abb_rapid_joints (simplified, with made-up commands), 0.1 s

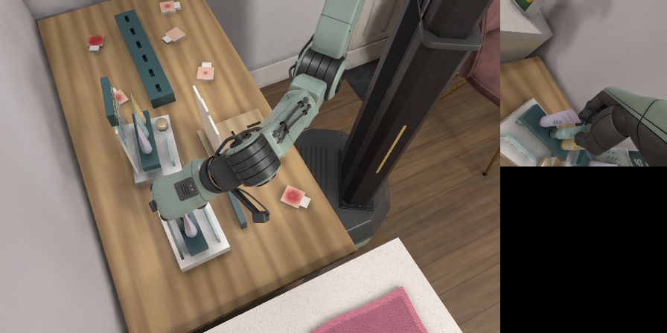R joints -68 23 93 -41 -93 17, 428 477 179, 26 -37 -89, 85 52 3, 7, tips 20 42 148, 31 69 150, 8 68 149, -13 52 67. Torso joints 717. Base. Camera 249 795 934, 5 -48 -88, -100 -10 0
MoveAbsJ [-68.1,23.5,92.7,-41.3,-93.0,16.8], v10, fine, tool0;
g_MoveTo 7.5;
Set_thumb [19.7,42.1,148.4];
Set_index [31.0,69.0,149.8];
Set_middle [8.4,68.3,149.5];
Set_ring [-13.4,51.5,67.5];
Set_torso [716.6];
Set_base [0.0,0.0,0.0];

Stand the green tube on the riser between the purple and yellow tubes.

MoveAbsJ [-68.1,23.4,92.3,-41.3,-92.7,17.1], v20, fine, tool0;
g_MoveTo 0.0;
Set_thumb [20.4,51.8,145.0];
Set_index [30.0,63.7,147.9];
Set_middle [8.0,64.1,147.1];
Set_ring [-13.4,51.1,67.7];
Set_base [-0.1,0.0,0.0];
